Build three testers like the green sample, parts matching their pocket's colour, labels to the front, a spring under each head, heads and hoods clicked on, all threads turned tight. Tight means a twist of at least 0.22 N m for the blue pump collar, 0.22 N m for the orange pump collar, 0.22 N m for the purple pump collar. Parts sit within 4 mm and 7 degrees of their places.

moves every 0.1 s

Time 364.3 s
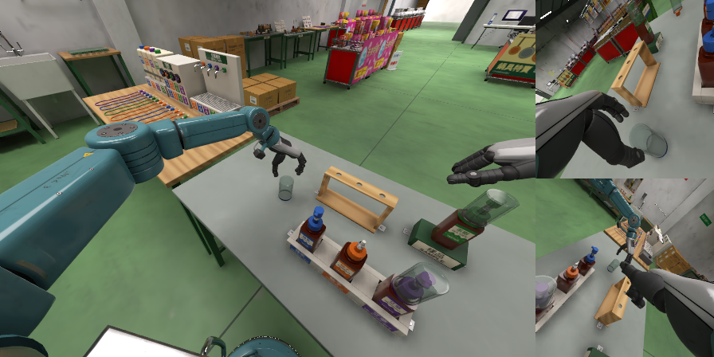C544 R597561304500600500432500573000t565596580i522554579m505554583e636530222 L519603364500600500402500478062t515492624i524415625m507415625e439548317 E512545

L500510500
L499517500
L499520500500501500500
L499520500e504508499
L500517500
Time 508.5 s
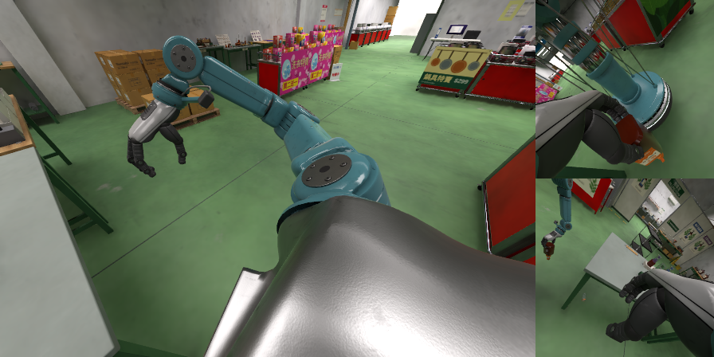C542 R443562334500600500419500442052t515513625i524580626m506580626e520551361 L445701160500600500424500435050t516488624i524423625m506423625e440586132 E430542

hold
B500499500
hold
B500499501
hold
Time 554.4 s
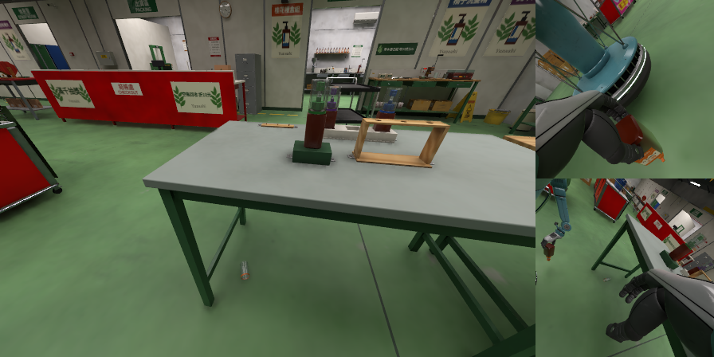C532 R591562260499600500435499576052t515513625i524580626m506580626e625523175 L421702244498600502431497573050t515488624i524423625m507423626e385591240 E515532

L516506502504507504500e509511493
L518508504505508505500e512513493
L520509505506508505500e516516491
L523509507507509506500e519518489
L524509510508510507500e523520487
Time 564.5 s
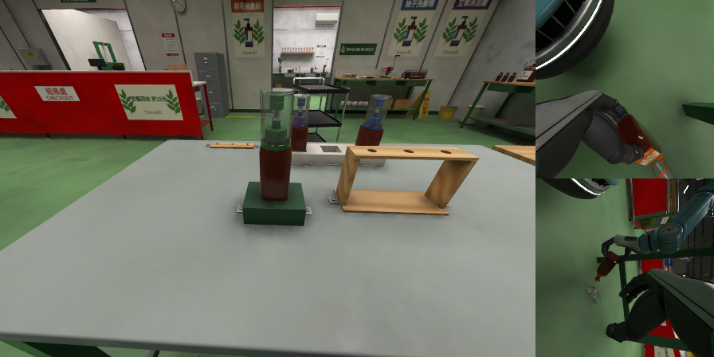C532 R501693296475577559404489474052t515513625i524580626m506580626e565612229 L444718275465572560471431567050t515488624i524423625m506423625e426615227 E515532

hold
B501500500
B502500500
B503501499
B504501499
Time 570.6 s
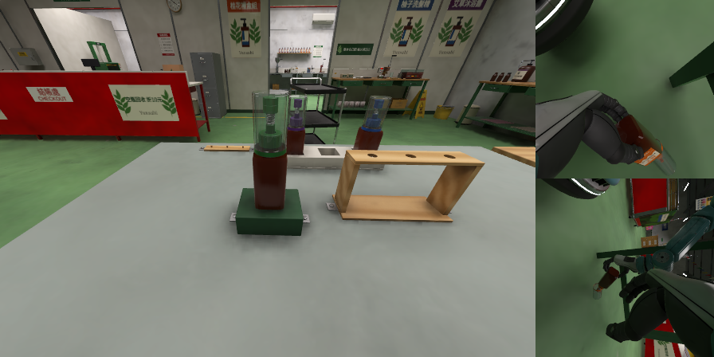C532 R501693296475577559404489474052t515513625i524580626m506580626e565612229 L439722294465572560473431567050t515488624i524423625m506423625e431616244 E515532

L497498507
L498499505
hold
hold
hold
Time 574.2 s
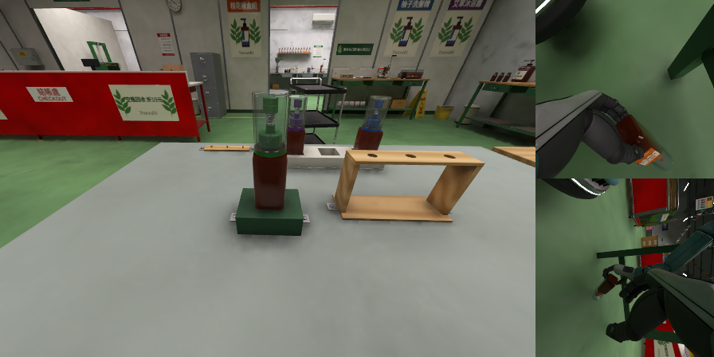C532 R501693296475577559404489474052t515513625i524580626m506580626e565612229 L438725302466575556470435569050t515488624i524423625m506423625e438613258 E515532

L501499497497500499500
L501499497496500498500
L501499497496500498500
L501498496497500499500
L502498495498500499500
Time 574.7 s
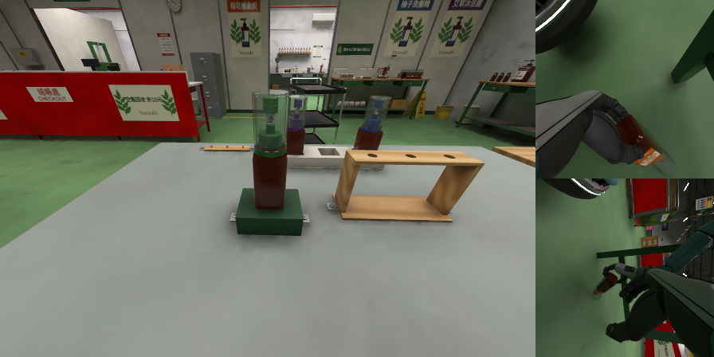C532 R501693296475577559404489474052t515513625i524580626m506580626e565612229 L439725301468579552468440573050t515488624i524423625m506423625e437613257 E515532

L502498494498500499500
L502498495497500499500
L503499494
L503499494498500499500
L503498494497500499500t501465492i498518496m501517494
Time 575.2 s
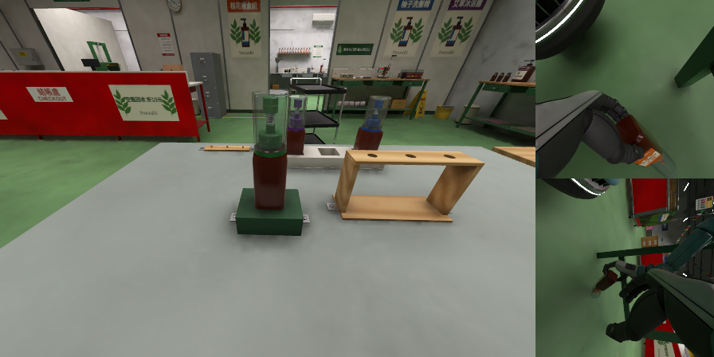C532 R501693296475577559404489474052t515513625i524580626m506580626e565612229 L440724297469581549467442575050t515488624i524423625m506423625e435614254 E515532

L502498494
L502498494497500499500
L502498494497500499500
L502498494497500499500
L502499494497500499500
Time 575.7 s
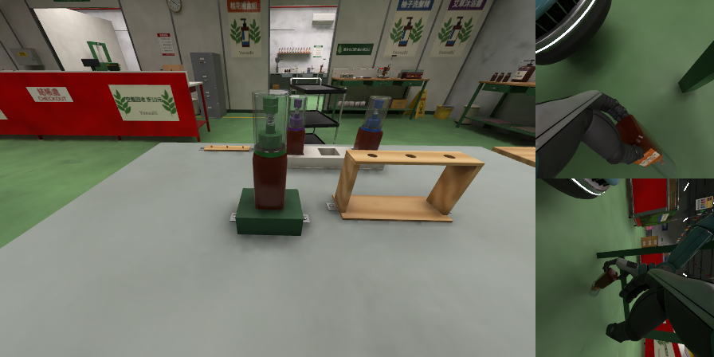C532 R501693296475577559404489474052t515513625i524580626m506580626e565612229 L441723294470583546466445577050t515488624i524423625m507423625e433615252 E515532

L502499494497500499500
hold
hold
hold
L502498496497500499500
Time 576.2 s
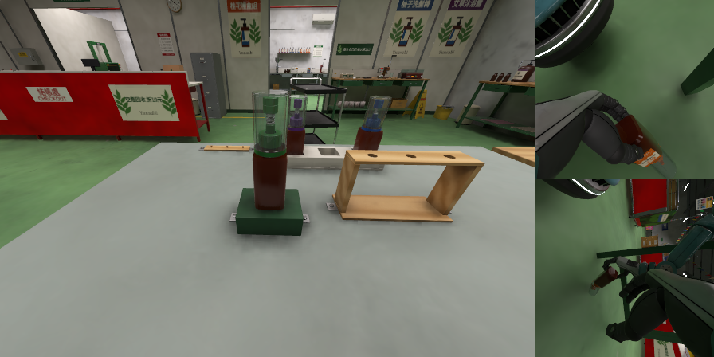C532 R501693296475577559404489474052t515513625i524580626m506580626e565612229 L442722293471584545466447578050t515488624i524423625m507423625e433615251 E515532

L504496493495500499500
L504495491494500499500
L503495491494500498500
L502496491494500498500
L502496491494500498500
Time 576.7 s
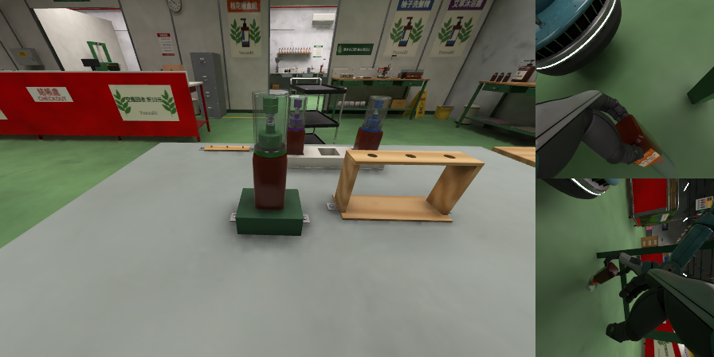C532 R501693296475577559404489474052t515513625i524580626m506580626e565612229 L444720288472588538465454582050t515488624i524423625m507423625e431615248 E515532

L502496491494500498500t503465492
L502497491495500498500
L501497490495500498500
L501497489495500498500
L501497490495500498500
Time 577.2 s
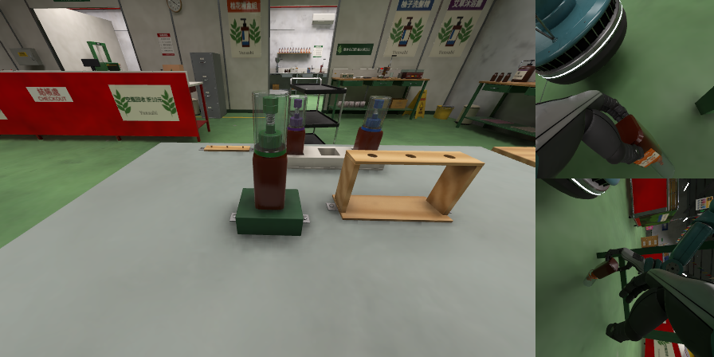C532 R501693296475577559404489474052t515513625i524580626m506580626e565612229 L445718282476592531464462585050t516488624i524423625m507423625e429615246 E515532

L501497490495500498500
L501497490495500498500
L502497490495500498500
L501498490495500499500e502501496
L501498490496500499500
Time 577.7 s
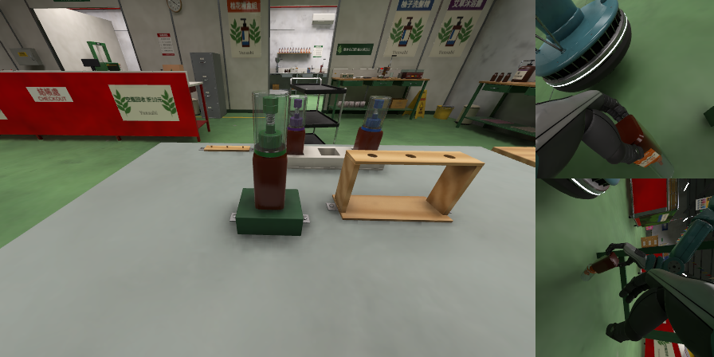C532 R501693296475577559404489474052t515513625i524580626m506580626e565612229 L445716277478595524463469588050t515488624i524423625m507424625e427615243 E515532

L501498489496500498500
L500498489496500498500
L501499489496500499500
L501499488496500499500
L501499488496500498500
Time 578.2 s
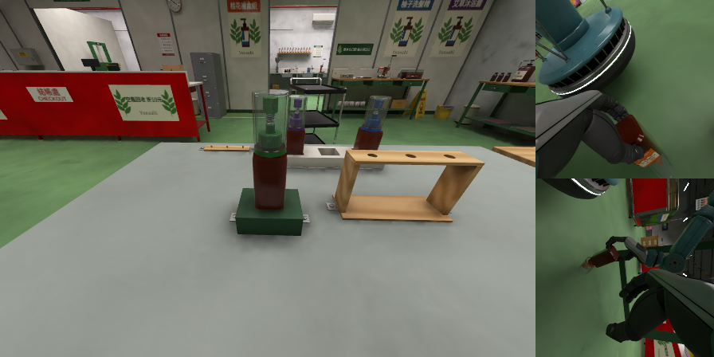C532 R501693296475577559404489474052t515513625i524580626m506580626e565612229 L446715270480596519462475589050t515488624i524423625m507424625e426615240 E515532

L500499489496500498500
L500499489496500499500
L500499488496500499500
L500499488496500498500
L500499489496500498500
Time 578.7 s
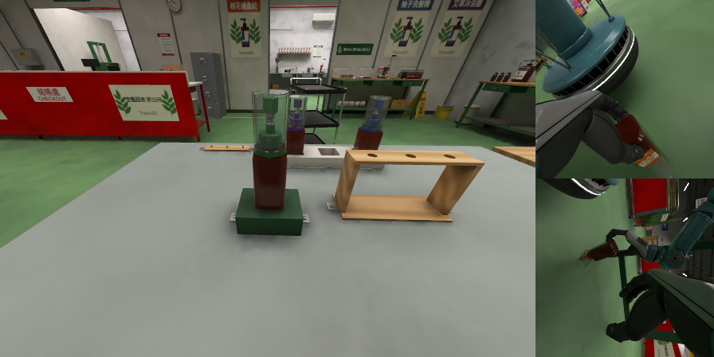C532 R501693296475577559404489474052t515513625i524580626m506580626e565612229 L446715264483598513462481590050t515488624i524423625m507424625e425615237 E515532

L500499489496500499500
L501499488496500499500
L501499488496500499500
L500499489496500498500
L500499489497500498500
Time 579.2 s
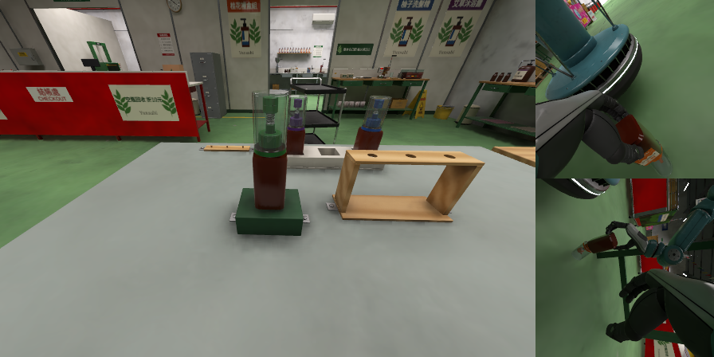C532 R501693296475577559404489474052t515513625i524580626m506580626e565612229 L447714257485599507461488591050t515488624i524423625m507423625e424615235 E515532

L499499489497500499500
L499499489497500499500
L500500489497500499500
L500500489497500499500
L500499488497500499500
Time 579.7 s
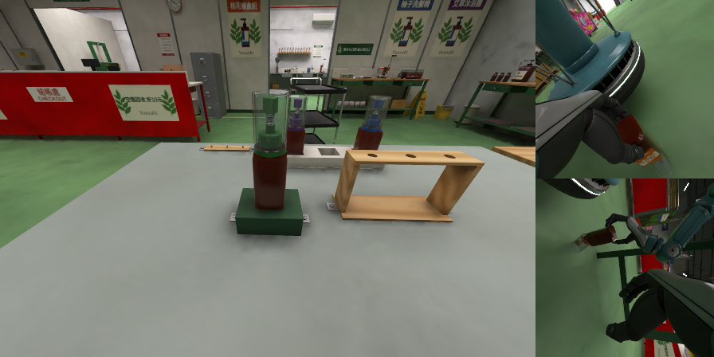C532 R501693296475577559404489474052t515513625i524580626m506580626e565612229 L447714251487599502461493592050t515488624i524423625m507423625e423615232 E515532

L500499488497500499500
L500500489497500499500
L500500489497500498500
L500499488497500498500
L499499489497500499500
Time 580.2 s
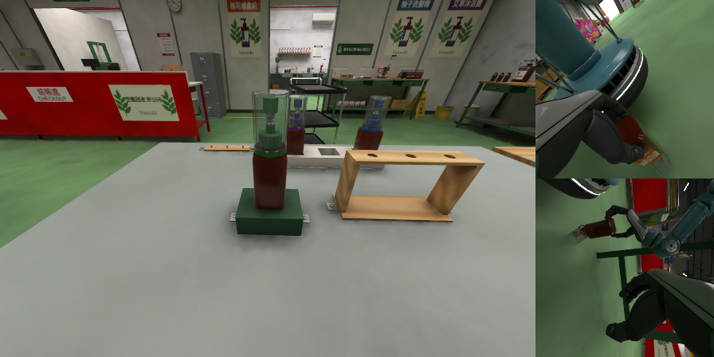C532 R501693296475577559404489474052t515513625i524580626m506580626e565612229 L447714245490599497461499592050t515488624i524423625m507423625e422615230 E515532

L499500489497500499500
L499500489497500499500
L500500489497500499500
L500500493
hold
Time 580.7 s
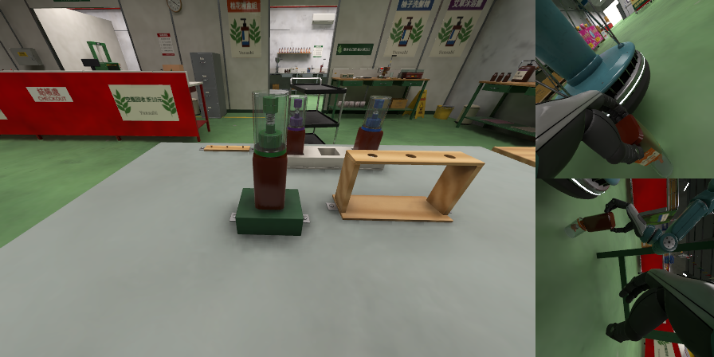C532 R501693296475577559404489474052t515513625i524580626m506580626e565612229 L447714240491599493461503592050t515488624i524423625m507423625e421614228 E515532

L500500503
L499500507
L499499508
L499499508
L499500509
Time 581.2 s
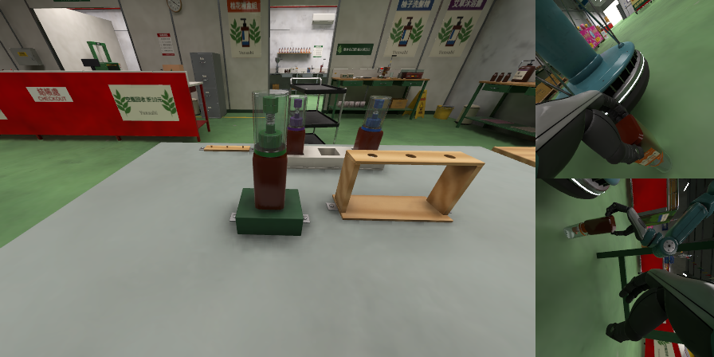C532 R501693296475577559404489474052t515513625i524580626m506580626e565612229 L446714243491599492461504592050t515488624i524423625m507423625e422615230 E515532

L499500508
hold
L500500502
hold
hold
hold
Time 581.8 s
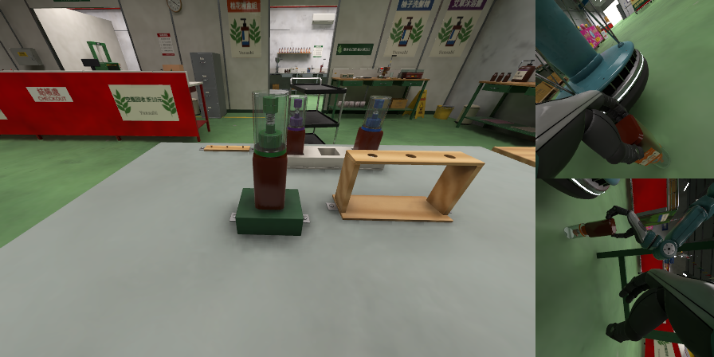C532 R501693296475577559404489474052t515513625i524580626m506580626e565612229 L446714245491599493461504592050t515488624i524423625m507423625e422615232 E515532

Lt504465492m498517494
L500500499
L501503497501500500500
L502506495503500500500
L501508496
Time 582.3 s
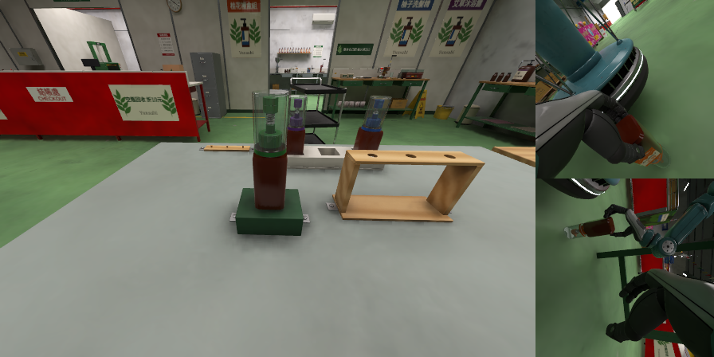C532 R501693296475577559404489474052t515513625i524580626m506580626e565612229 L446715244491599495461501592050t517488625i523423625m505424625e423615231 E515532

L500509499
L500507500t501465492m500516495
L500505500
L500504500
L500504500
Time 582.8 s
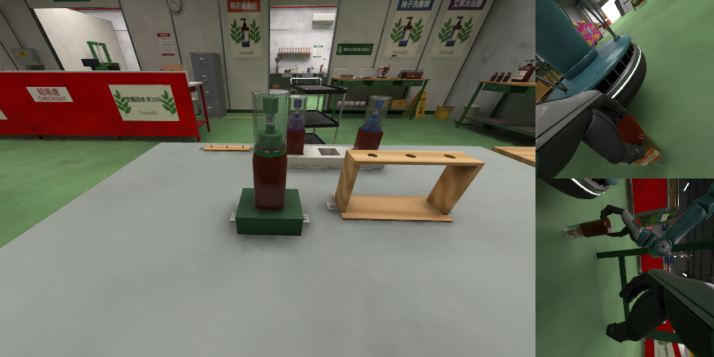C532 R501693296475577559404489474052t515513625i524580626m506580626e565612229 L446719244491599495461501592050t517488625i523423625m505424625e425615233 E515532

hold
L500502500t500465492i499517496
hold
hold
hold
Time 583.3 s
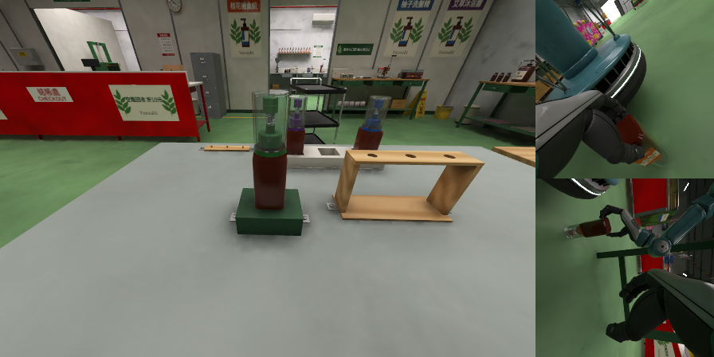C532 R501693296475577559404489474052t515513625i524580626m506580626e565612229 L446719244491599495461501592050t516488624i523423625m505424625e425616234 E515532

L500503500
L500505500
L500507500
L499509500
L499511500
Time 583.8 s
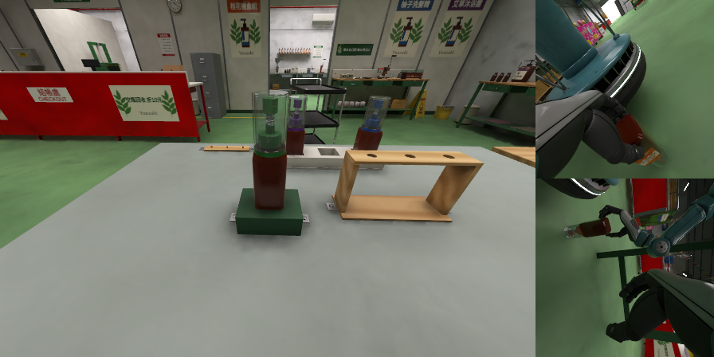C532 R501693296475577559404489474052t515513625i524580626m506580626e565612230 L446720244491599495461501592050t516488624i524424625m506424624e426616235 E515532

L499512500
L499511500
L500510501
hold
L499508500
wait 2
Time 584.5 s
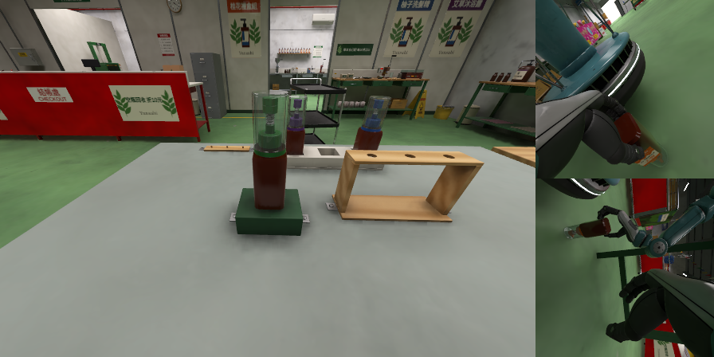C532 R501693296475577559404489474052t515513625i524580626m506580626e565612230 L446722244491599495461501592050t516489624i524424625m506424624e428616236 E515532

Lt503453485i498523495m500521494
Lt504451483i498524494m500523493
Lt504450482
L500508500
L499509500
L499511500
L499512500
L499513500
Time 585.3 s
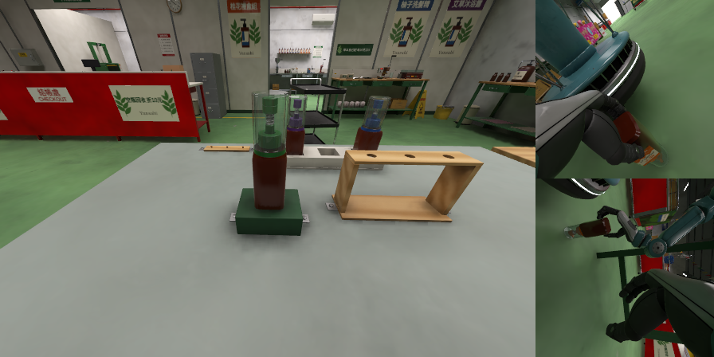C532 R501693296475577559404489474052t515513625i524580626m506580626e565612230 L446723244491599495461502592049t517488624i524424625m507424624e429616238 E515532

L499512500
L499513500
hold
hold
hold
L499506500t503454486i498522495m499522494
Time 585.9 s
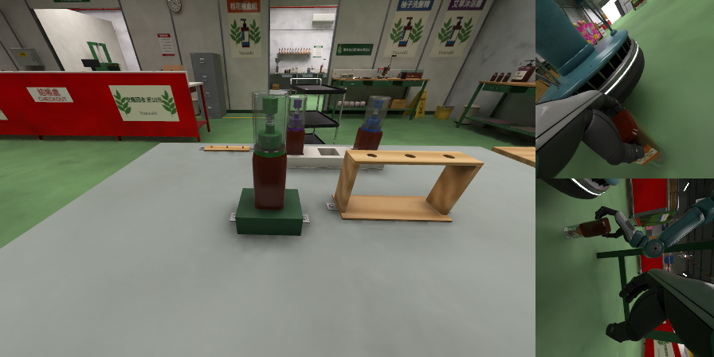C532 R501693296475577559404489474052t515513625i524580626m506580626e565612230 L446724244491599495461502592049t517488624i524424625m507424624e431616239 E515532

L499504500t502457488i498521496m499520494
L499502500t502460489i498520496m499519495
L499501500t502461490i498519496m499518495
Lt502462490i498518496
Lt501471495i498514498m499513497
Lt500490499i500505499m500505499
Lt500501500i500499500m500499500
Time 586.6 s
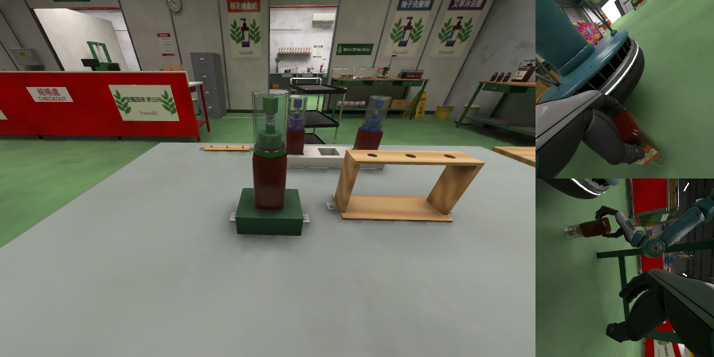C532 R501692296475577559404489473052t515513625i524580626m506580626e565612229 L446724244491599495461501592051t516489624i524423625m507424625e430616238 E515532

hold
Lt500501500i500498500m500498500
Lt500501500i500498500m500498500
Lt500505499i500494500m500494500
Lt499508499i500489500m500489500
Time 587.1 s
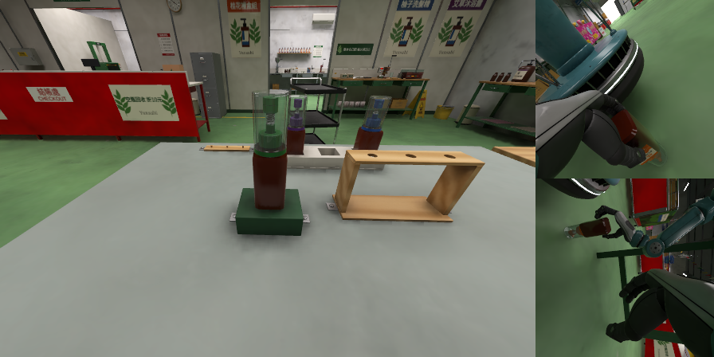C532 R501692296475577559404489474052t515513625i524580626m506580626e565612229 L446724244491599495461501592061t517493624i524418625m507418625e430616239 E515532

Lt499507500i500489500m499489500
Lt499503500i500494500m499494500
Lt499500501
hold
Lt500499500
Lt500499500
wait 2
L500496500500500499500
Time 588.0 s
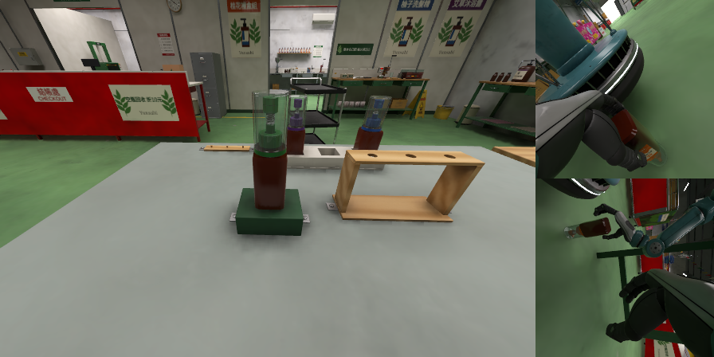C532 R501693296475577559404489474052t515513625i524580626m506580626e565612229 L446724244491599495461501592072t515497624i524410625m506410625e430616239 E515532

L500491501501500498500
L500486501502500498500
L501482501502499497500
L501479501502499496500e483495479
L501479501502499496500e485495480
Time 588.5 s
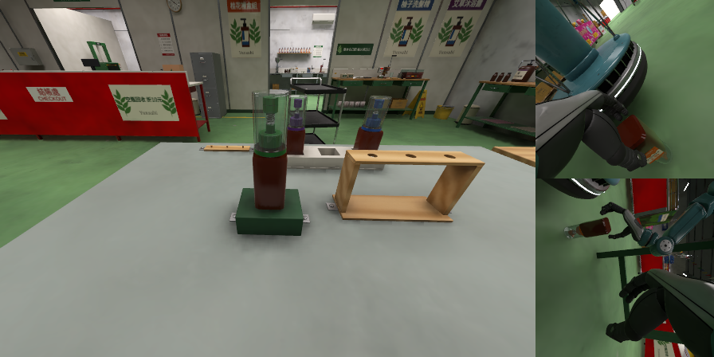C532 R501693296475577559404489474052t515513625i524580626m506580626e565612229 L447716244496600498460500592072t515497624i524410625m506410625e422615230 E515532

L500483501502500497500
L500489500501500497500
L501495500
hold
L500500500
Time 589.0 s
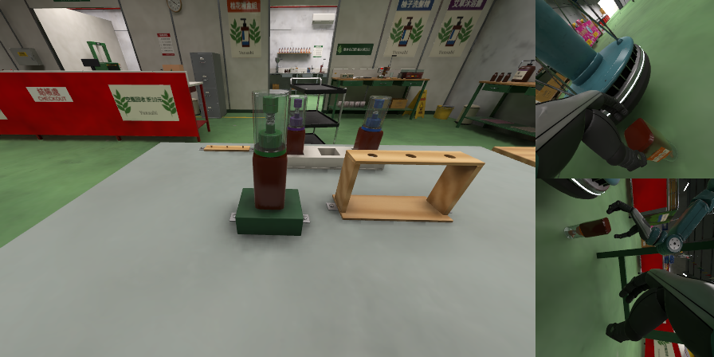C532 R501692296475577559404489474052t515513625i524580626m506580626e565612229 L447711245500600500460500592072t515497624i524410625m506410625e418613225 E515532

Lt500496500i500504500m500503500
Lt500491500i500510500m500509500
Lt500487500i500513500m500512500
Lt500488500i500513500m500512500
Lt500489500i500512500m500512500
Lt500490500i500512500m500511500
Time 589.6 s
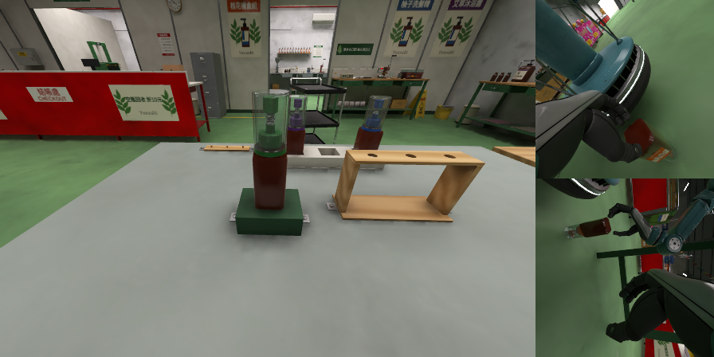C532 R501692296475577559404489474052t515513625i524580626m506580626e565612229 L447711245500600500460500592042t515482624i524426625m506425625e418613225 E515532

Lt500491500i500511500m500511500
Lt500491500i500505500m500504500
Lt500497500i500503500m500504500
Lt500497500m500503500
Li499501500m500501500
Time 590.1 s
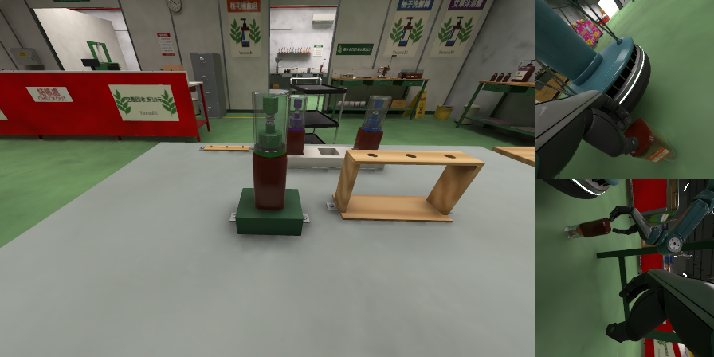C532 R501693296475577559404489474052t515513625i524580626m506580626e565612229 L447711245500600500460500592022t515473624i524436625m506435625e418613225 E515532

Lt501487496i499506498m500505498
Lt500498500i500501500m500501500
Lt501489497i499505499m500505499
Lt499504502i500497501m500499501
hold
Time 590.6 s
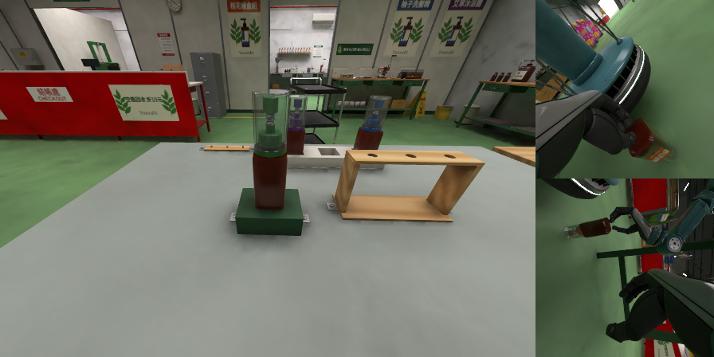C532 R501693296475577559404489474052t515513625i524580626m506580626e565612229 L447711245500600500460500592010t516464623i523440624m506439624e418613225 E515532

Lm500497501
hold
hold
L500505500
L500509500
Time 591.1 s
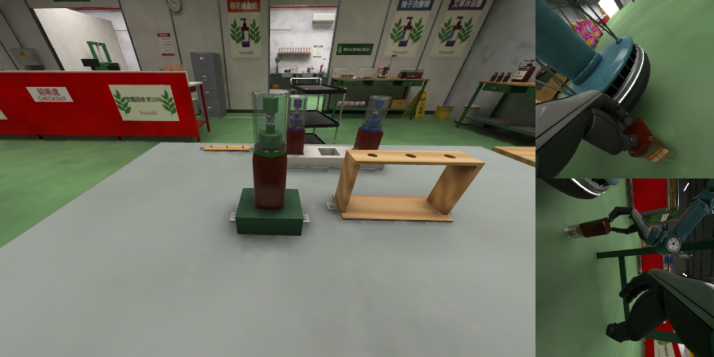C532 R501693296475577559404489474052t515513625i524580626m506580626e565612229 L447712245500600500460500592018t515469625i523437625m506437625e418613226 E515532

L500509500
L500507500
L500506500
L500508500t500501500
L500511499
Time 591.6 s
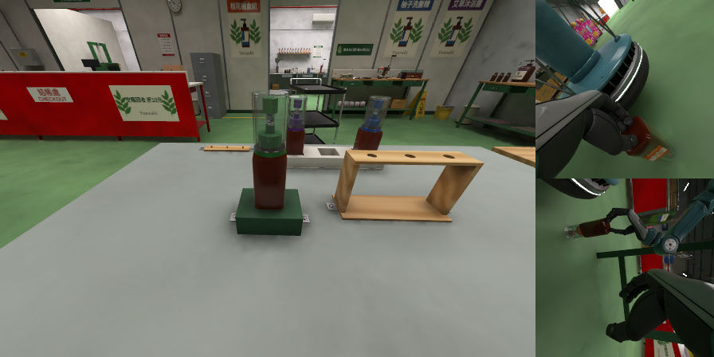C532 R501693296475577559404489474052t515513625i524580626m506580626e565612230 L447714245500600500460500592017t515469624i524437625m506437625e420614228 E515532

L500513499t500502500
L500514499
L500516499t501500500
L500500500500500500500t501493499i500502500m500502500
L500501500t501487497i499505499m500505498
L500502501t501485496i499506498m500506497
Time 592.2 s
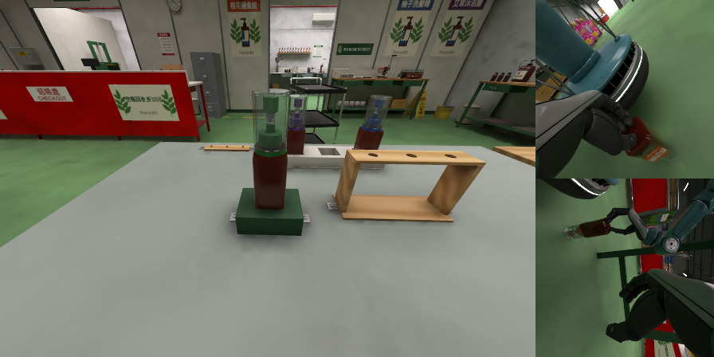C532 R501693295475577559404489474052t515513625i524580626m506580626e565612229 L447714244499600500460500592010t516464623i523439624m506439624e420614227 E515532

Li499505499m500505498
hold
Lt499514504i502492503m500494503
Li502490503
L500500501i502490503
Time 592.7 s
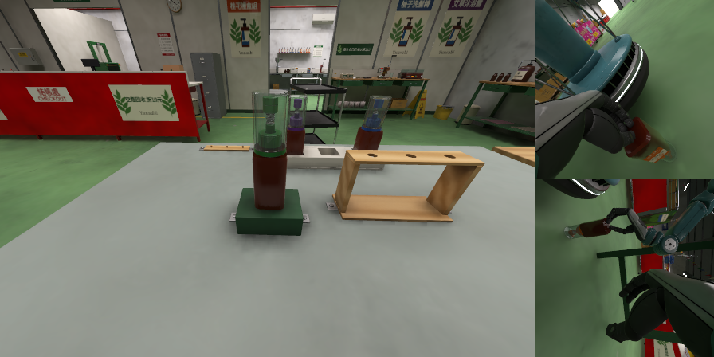C532 R501692296475577559404489473052t515513625i524580626m506580626e565612229 L447714245499600500460500592011t515465623i524439625m506439625e420614228 E515532

L500499501i501493502
L500498500t500503501
L500497500
L500495500i500500499
L499493500500500499500i499504499
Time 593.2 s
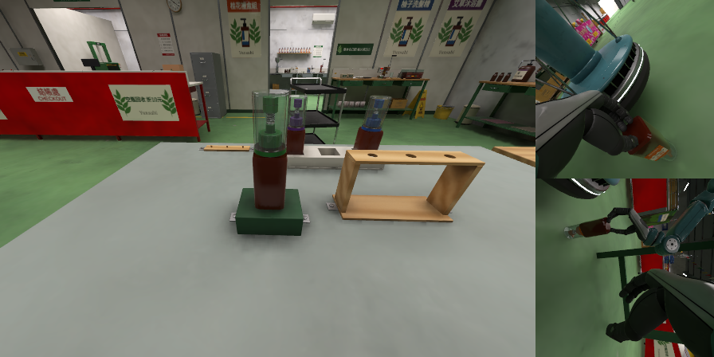C532 R501692296475577559404489474052t515513625i524580626m506580626e565612229 L447712245500600500460500592021t515470625i525432627m506437625e419613227 E515532

L499494500t500504500i499499499m500495500
Lt500510499i500493499m500489500
Lt500515500i500486500m500484500
Lt500518500i500483500m500482500
Lt500518500i500482500m500482500
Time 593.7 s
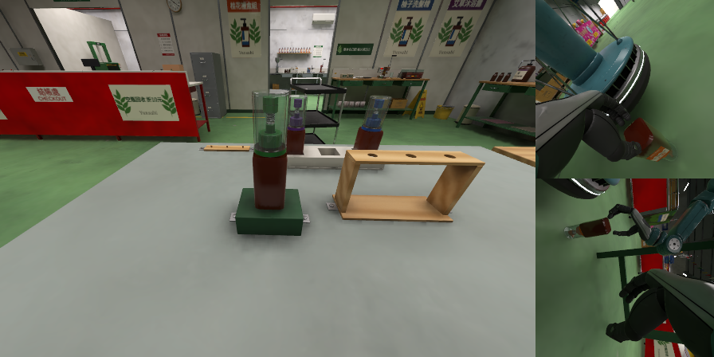C532 R501692296475577559404489474052t515513625i524580626m506580626e565612229 L447711245500600500460500592048t515484625i524421626m506421625e418613226 E515532

Lt500513500
Lt500508500m500493500
hold
hold
hold
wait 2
